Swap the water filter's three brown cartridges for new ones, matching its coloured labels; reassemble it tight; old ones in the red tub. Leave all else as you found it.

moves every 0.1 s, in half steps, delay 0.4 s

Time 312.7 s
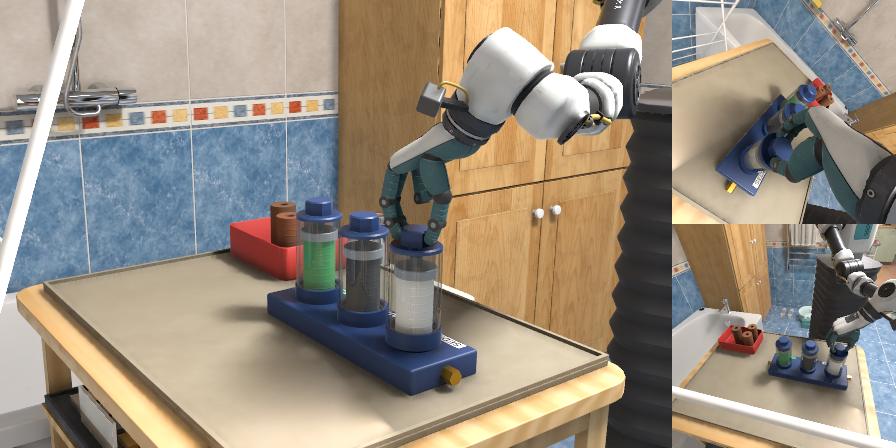C515 R527565482500600500431500572031t516524624i524570625m506571625r490543556l478541551e594524527

R506498500501460498500t500496500i500504500m500504500
R504498501500434498500t500492500i500508500m500508500r500499501l500499501
R505498503500406500500t499493500i500508500m500508500r500499502
R503496503500390502500i500505500m500504500r500498506l501498505
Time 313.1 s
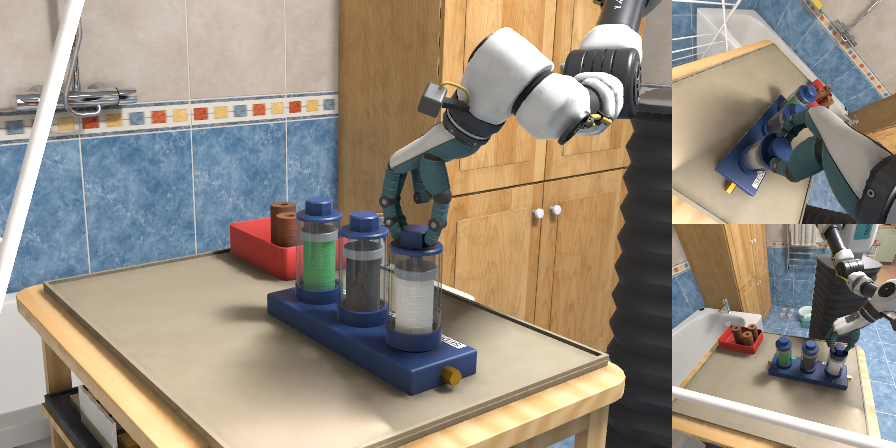C515 R527564482500600500429500571033t516523624i524570626m506571626r490543556l478541551e595524527

R503496503500382502500i500501500r500499504l501499504
R500494502500380502500m500498500r500498507
R502496501500380500500m500499500r500499505l501499503
R502496500500382500500
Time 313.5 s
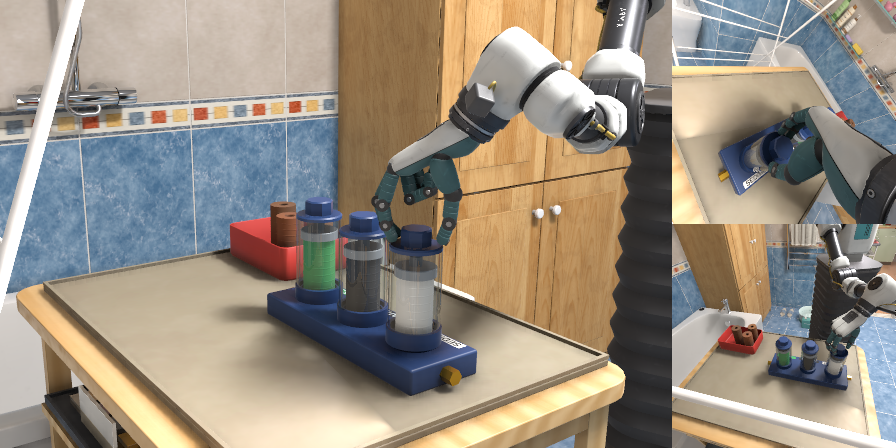C515 R527565482501600500404501527048t516516624i524579626m506580626r490542557l478541552e599535534

R502496500500382500500r500500502l501499503
R502496500498380500500
R502496501500380498500
R502496501500380498500l500501501
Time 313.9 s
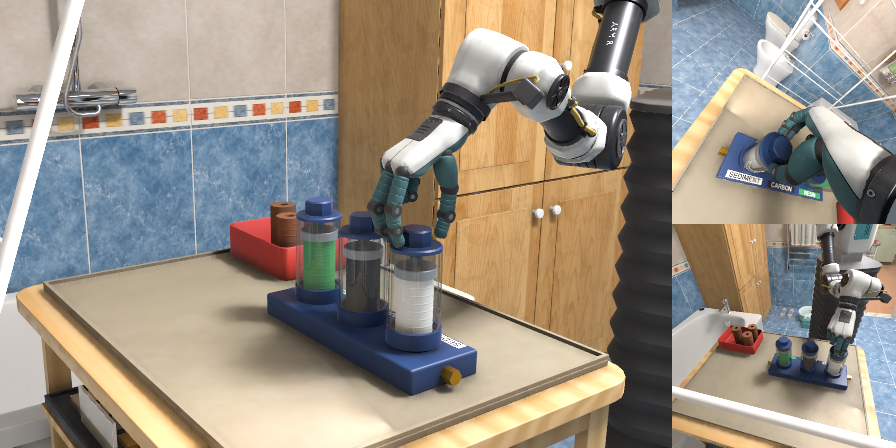C515 R527565482500600501420501440049t515515624i524579626m506579626r490540565l479539557e596546551

R502494501500382498500
R504494501500386498500t500505500i500494500m500495500
R502494501500398498500
R502494501500408498500t500505500i500494500m500495500
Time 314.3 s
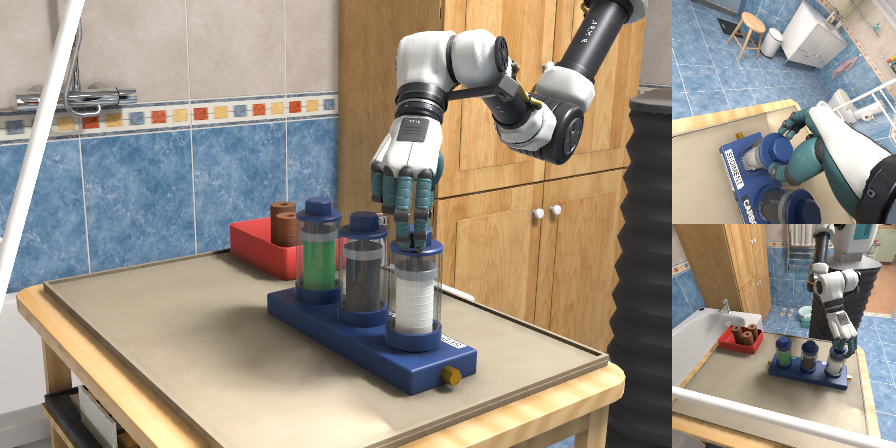C515 R527565482499600501481501402049t515515624i524579626m506579626r490540566l479538559e584544559

R502494501500422498500t500504500i500494500m500495500
R504494501500434500500t500504500m500495500
R504494501500450500500t499500500
R504494501t501522494i498488497m500490496r500500499l500500499
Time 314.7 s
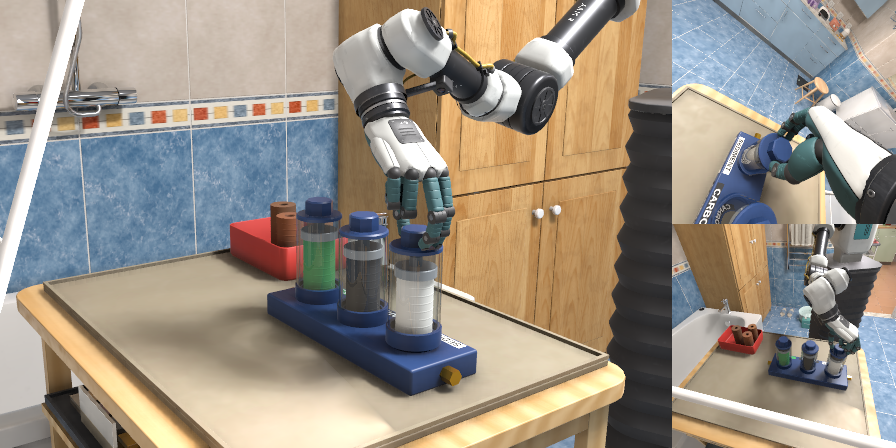C515 R527565482499600500553501415040t515519624i524574626m506574626r490540566l479539559e572531553

R504494501500500500500t503541484i497479493m499482492r500500497l500500497
R504496501500530502500t504546480i497478492m499481491
R504496501500552502500t502538485i498482493m500485493r500500497l501500497
R504494499500574502500t502533489i498483495m500486495r500500497l501501498
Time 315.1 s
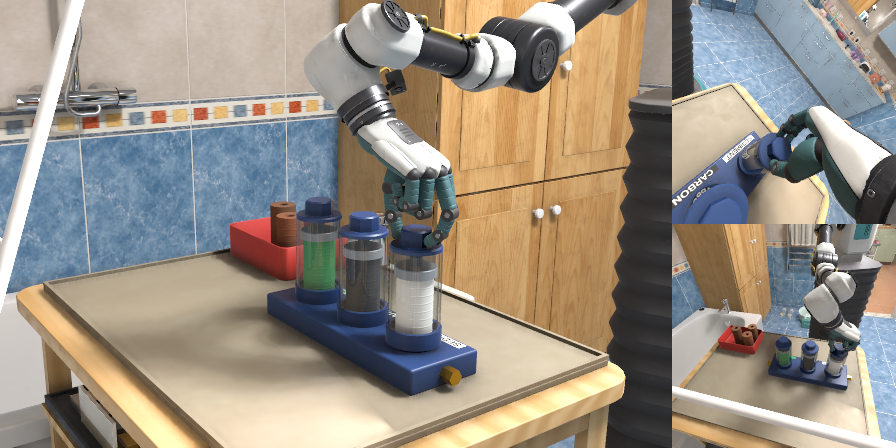C515 R527565482500600500584500445032t516521625i524568626m506568625r490540566l479539559e567512540

R504496499498588500500t501526492i498487496m500489496l501501498
R504496499498598500500t502518495i498491498m500492498r500500497l500500498
R504496499500606500500t501514497i498494499m500495499l500500498
R504496499500614500500t502510498i499495499m500496499r500501497l500500498
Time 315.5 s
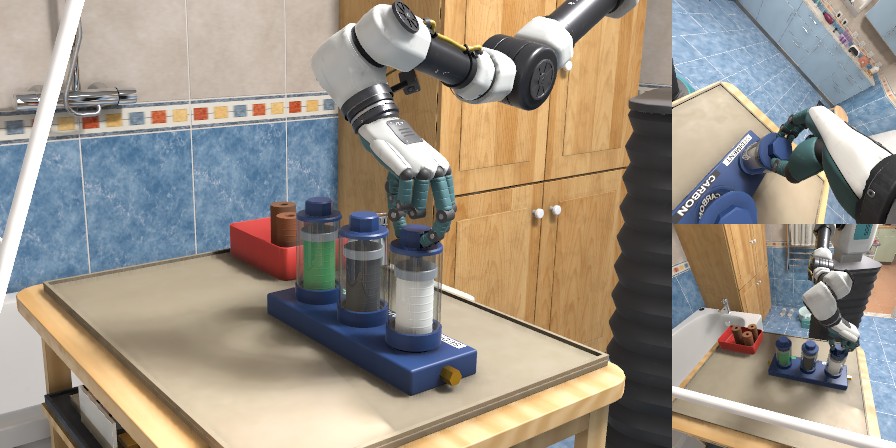C515 R527565482500600501568501427029t515523624i525567625m506568624r490540563l479539556e569521545

R504496499500620500500t502508499i499496499m500497499l500501498
R504496501500620500500t502507499i499497499m500498499
R504496501500620500500t503506499r499502499l500501500
R502498501502622501500t503509499i499496499m500496499r499501500
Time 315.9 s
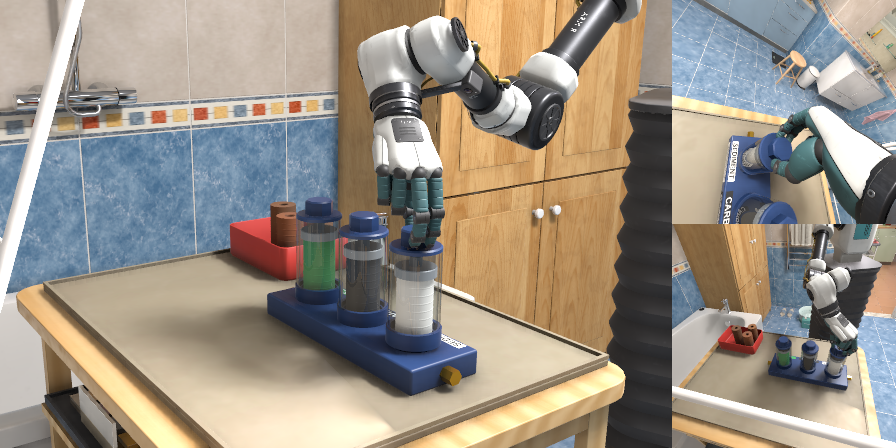C515 R527565482500600501495501400031t514522624i524567625m506569625r490540559l479540553e579541559

R502498501502620501500t503512498i499493499m500493498
R504498501502618501500t502518496i498490498m500490497r500501500
R504498501502620500500t502518495i498489497m500489496r500501499l500500499
R504498501504620499500t502515497i498491498m500492498r500501498
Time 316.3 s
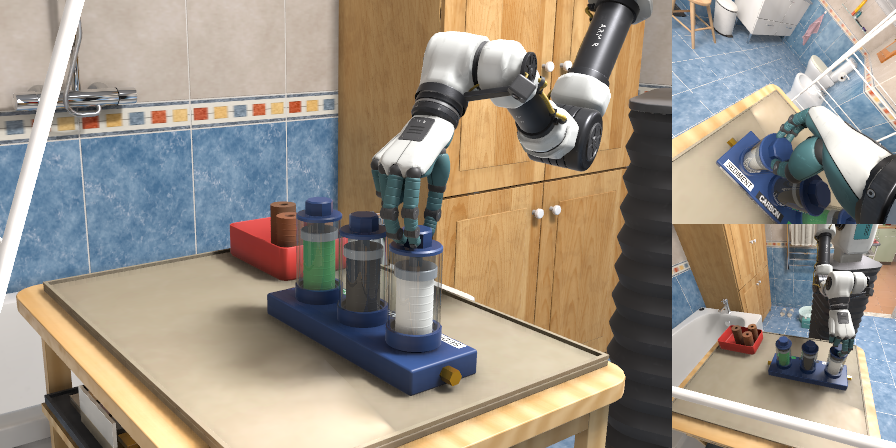C515 R527565482501600499430500429032t515522624i524568625m506570625r490542557l479541552e591546555

R504498501504620499500t502510498i499493498m500493498l500501499
R505498503504610499500t502509498m500495499
R507498502502590500500t502506499i499495499m500495499
R507496502502562500500t501504499i499497499m500497499
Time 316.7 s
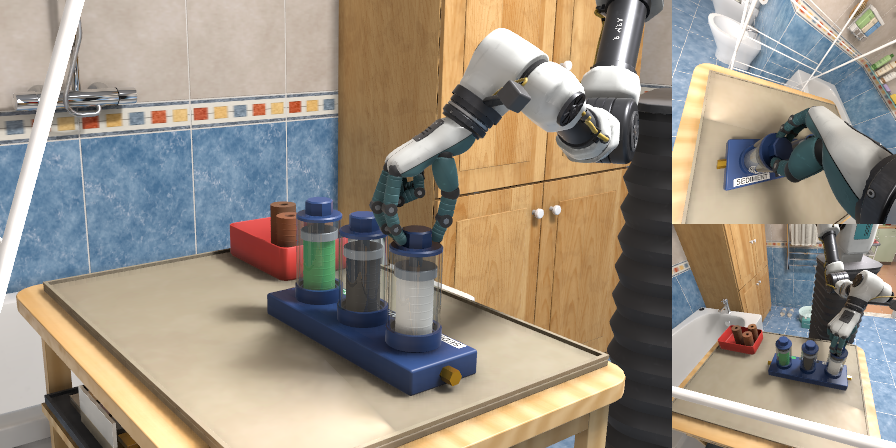C515 R527565482501600499400501503030t515524624i524568626m506570625r490543557l478541552e601542542

R507496502502526500500t500501500i500499500m500499500
R507496502502492500500t499498500i500501500m500502500l500499500
R507498502501462498500t499496500i500504500m500504500
R507498502501434498500t499491500i499510500m500509500r500499502l500499501
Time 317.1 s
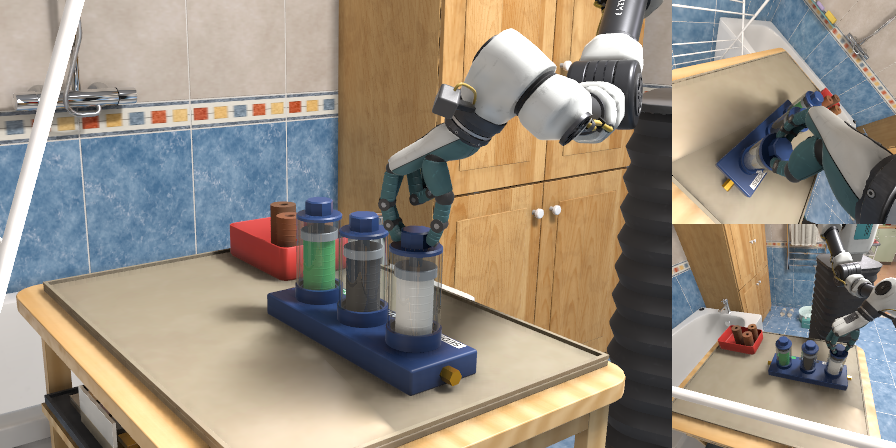C515 R527565482500600499428500569031t516523624i524569626m506571626r490543556l478542551e595525528

R504498501500408500500t500493500i499510499r500498504
R502496501500390500500t500496500i499506500m500504500r500499503l501498505
R500496502500382500500i500501500r500499506l501499504
R500496502500380502500m500499500
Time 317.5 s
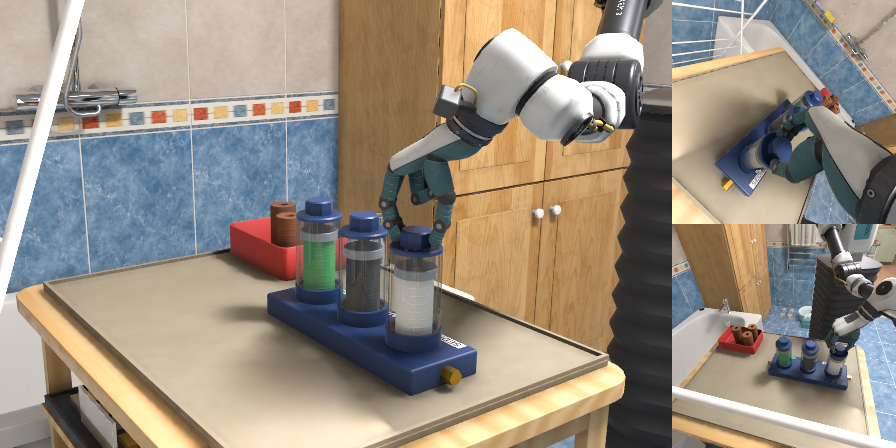C515 R527565482501600500414501552040t515519624i524574626m506575626r490543556l478541551e598531531

R502496501499382502500i500498500r500499505l500500502
R502496501498380500500r500500502
R502496500500382500500r500500502l500500502
R502496500500380500500
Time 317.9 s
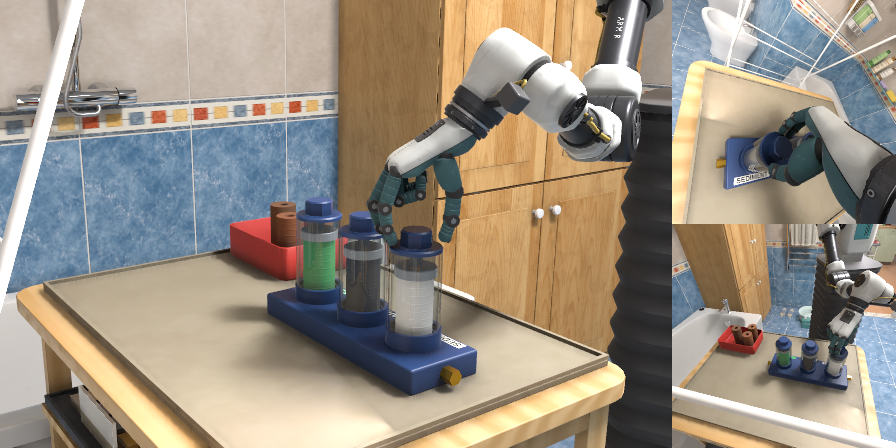C515 R527565482501600501403501476049t515515624i524579626m506579626r490541563l478540556e600544545

R504496501500380498500l501500502
R502496501500380498500
R502496501500380498500
R502494501500388498500t500505500i500494500m500494500
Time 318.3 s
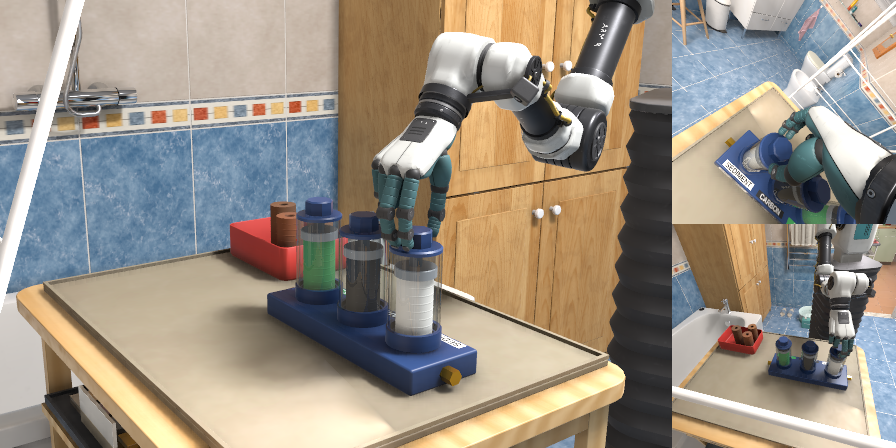C515 R527565482499600501452500412048t515515624i523578626m506579626r490540566l478540558e588545557

R502494501500396498500
R502494501500406498500t500505500i500494500m500494500
R502494501500420498500t500504500i500495500m500494500
R504494501500432500500t500504500
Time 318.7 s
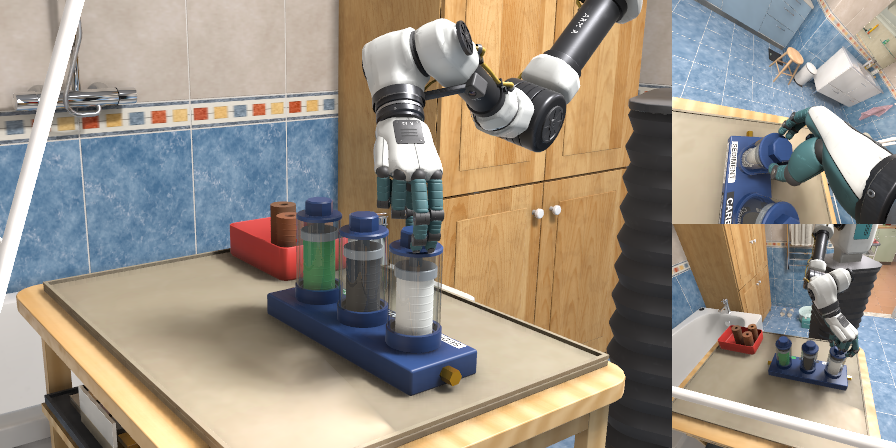C515 R527565482499600501530501405047t515516624i523577626m506578626r490540566l479540559e574535556

R506494500500454500500t500502499m500498499
Rt501522494i499489497m500491496r500500498l500500499
R504496501t502540484i498480493m499482492r500500497l500500497
Rt503546480i497477492m499479491
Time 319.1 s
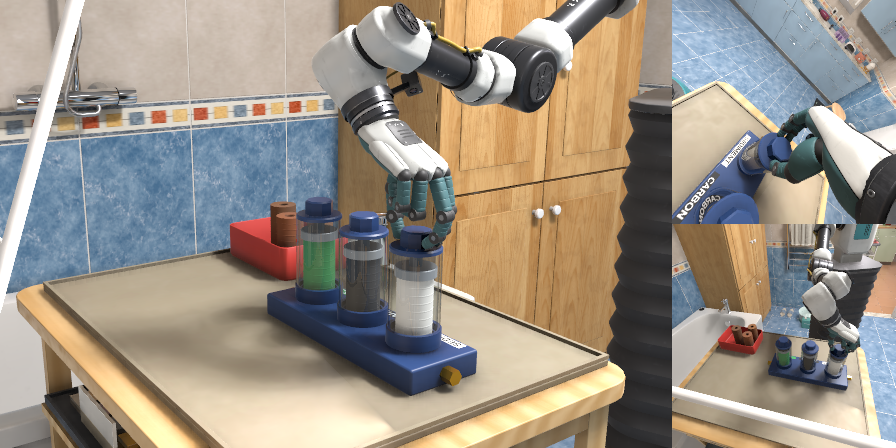C515 R527565482500600500578500437035t516520625i524570626m506570626r490540566l479540559e568518543

Rt503542482i497480493m499481492r500500497
R504494499500506502500t502539485m500482493r500500497l501501498
R504494499500522502500t501533489i499483495m500485495l501501498
R504494499500544502500t500525493i499487497m500489497r500500497l501501498
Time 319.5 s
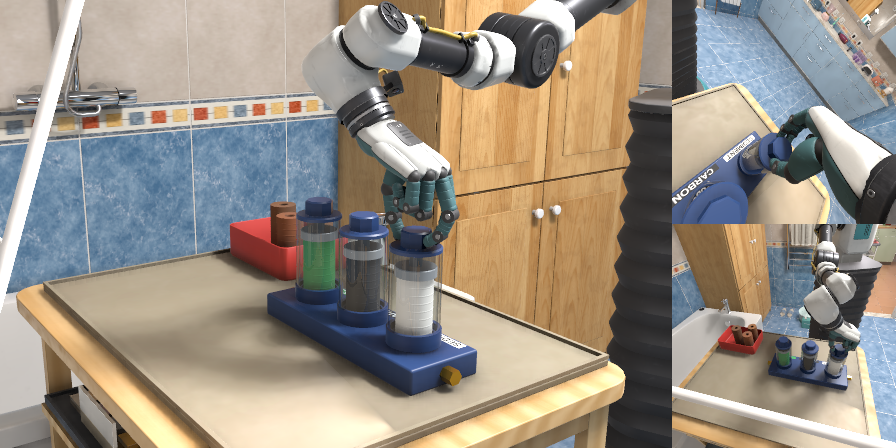C515 R527565482500600500583500444029t517523624i524567625m506568624r490540563l478540557e567513540

R504496499498564500500t499518496i499492498m500493498l500500498
R504496499498576500500t499513497i499495498m500495498r500501497l500500498
R504496499498588500500t499509498i499497499m500497499l500500498
R502496500500600500500t500507499i499498500m500498500r500501498l500501498
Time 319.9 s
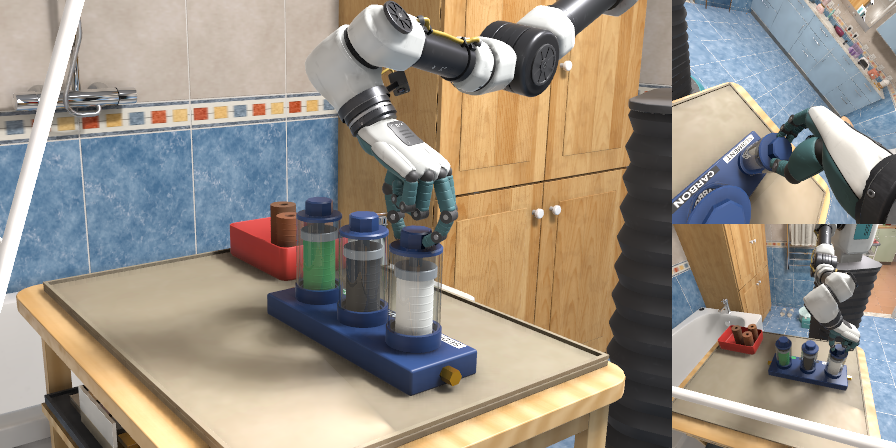C515 R527565482500600501574501433030t516522624i524567625m506568625r490540560l479541554e569520544

R504496499500608500500t501508499m500497499r500501499l500501499
R504496499500610500500t502514498i499495499m500494498
R504496499500612500500t503517496i499493498m500492497r499501499
R502498500500610500500t503515497i499494498m500493498
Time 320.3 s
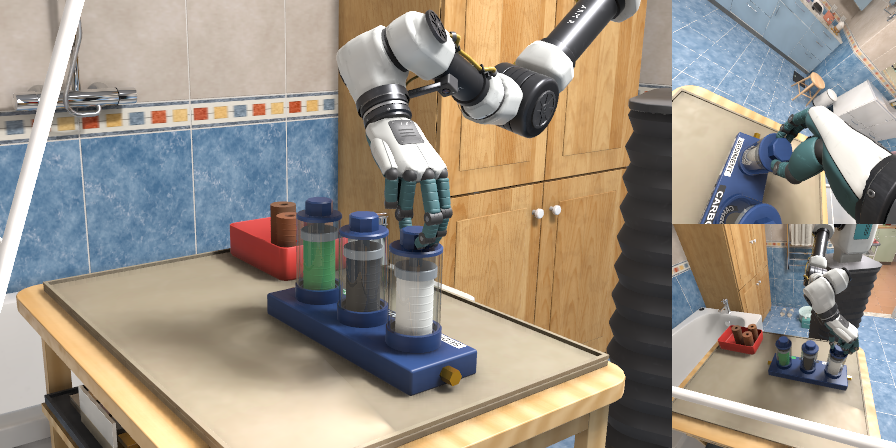C515 R527565482500600500524500403032t514521624i524568625m506569625r490541557l479541552e574536557

R504498501500610502500t503512498i499495499m500494499r500501499
R504496501502612501500t503510498i499496499m499495498
R504496501502612500500m499494498
R504498501502612500500t503508499m500495499l500500499
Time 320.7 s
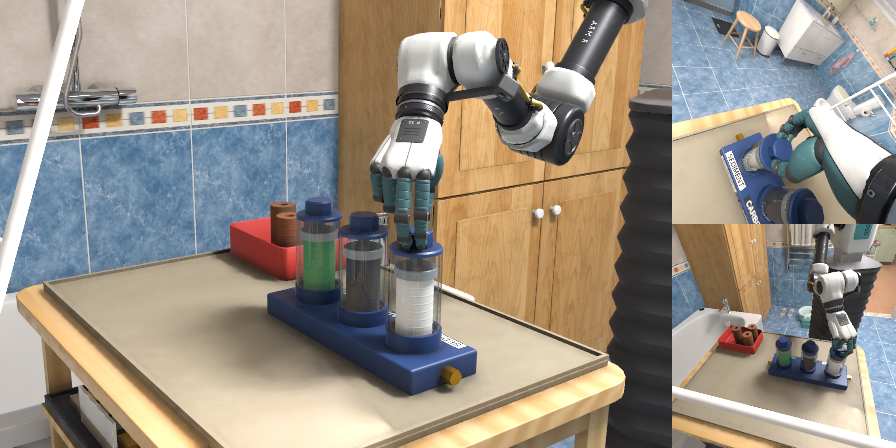C515 R527565482501600500459500409031t513522624i524567625m507569625r490542557l478542551e585544559

R504498501502612500500m500494498
R504498501502612500500t503510498i499494499m500493498
R504498501504612499500
R506498499504608499500
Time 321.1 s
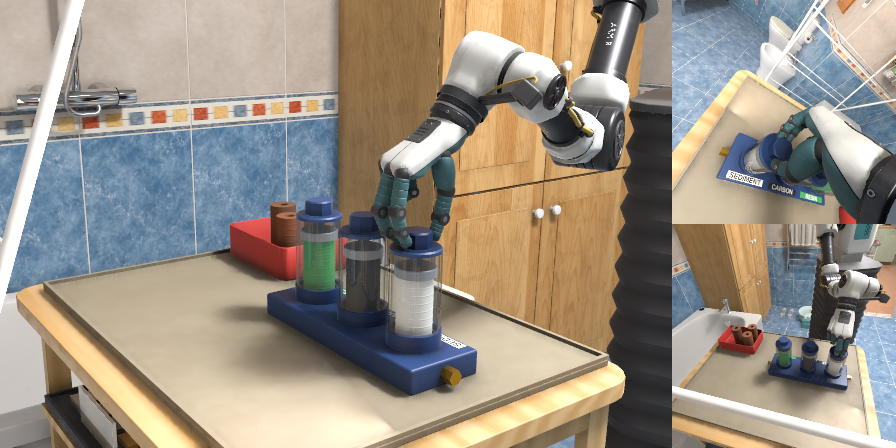C515 R527565482501600499407500463031t515523624i524568626m506570625r490543556l478542551e598546549

R506496500504598499500t502508498
R506496500502578500500m500494498
R506496500502550500500t501504499i500497499m500497499
R506496500501520498500t500501500i500499500m500499500
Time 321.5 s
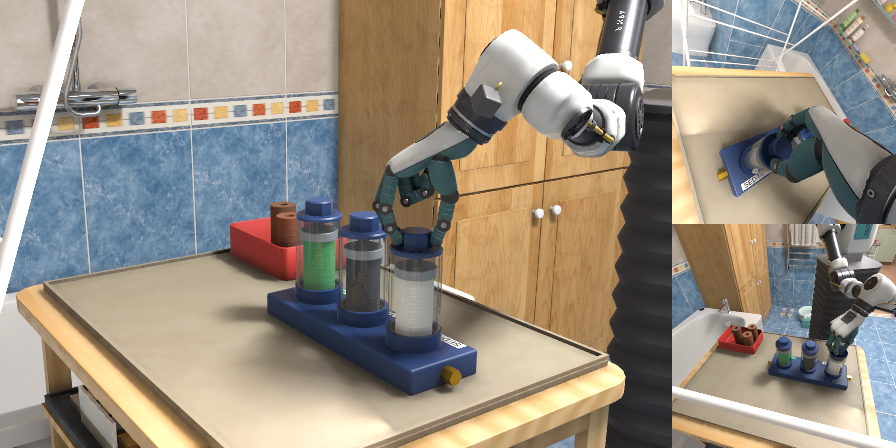C515 R527565482500600499411500546031t515523624i524569626m506570625r490543556l478542551e598533532

R507496502501488498500t500498500i500502500m500501500
R507496502500456498500t500495500i500504500m500503500
R507498502500426498500t500491500i499510499m500508499r500499502l500499501
R505498503501400498500t500493500i499510499m500508499r500499504l500499503
